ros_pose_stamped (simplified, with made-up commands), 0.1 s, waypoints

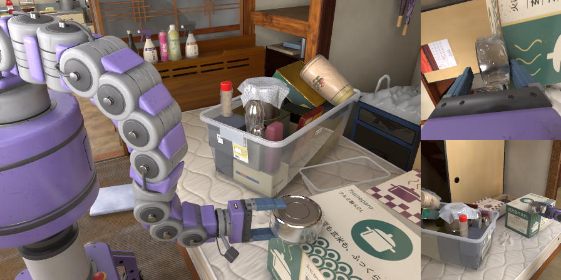R 529 -382 274, 94 -33 -7, -6 3 -100, 83. Base. Camera 127 -857 827, 38 79 -48, 89 -46 -4
pose: {position: {x: 0.5287, y: -0.3816, z: 0.2736}, orientation: {x: -0.422, y: 0.596, z: -0.556, w: 0.396}}
gripper: {position: 0.0825}
base: {forward: 0.0000, left: 0.0000, turn_left: 0.000}

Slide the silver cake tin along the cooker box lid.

pose: {position: {x: 0.5287, y: -0.3813, z: 0.2734}, orientation: {x: -0.420, y: 0.600, z: -0.554, w: 0.396}}
gripper: {position: 0.0896}
base: {forward: 0.0000, left: -0.0007, turn_left: 0.000}
